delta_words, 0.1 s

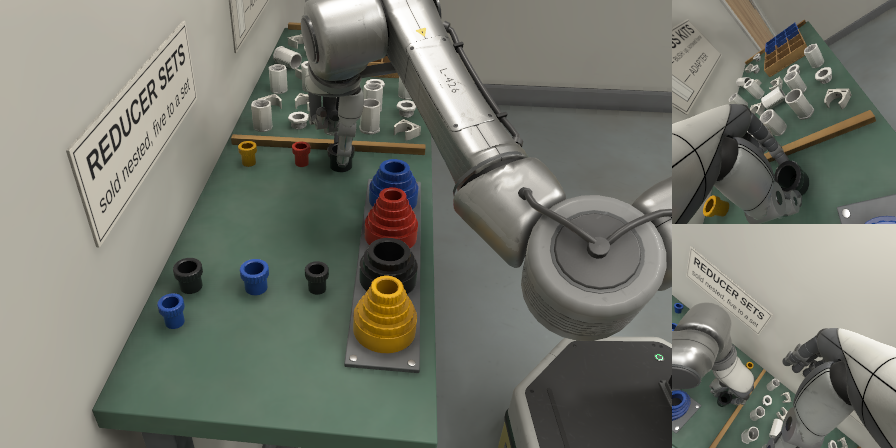R 88 155 785, 0 100 0, -100 0 2, 104, tips 9 -10 133, 25 112 135, 7 113 135, -11 113 131. L 5 437 747, 0 100 0, 15 0 -99, 18, tips 15 -26 134, 17 -74 135, 7 -47 77, -11 -44 69. Camera 469, 0 61 79, 100 0 0

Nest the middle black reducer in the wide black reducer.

R right 0 L right 0 close 15t502476493i503522493m500500498r500500497
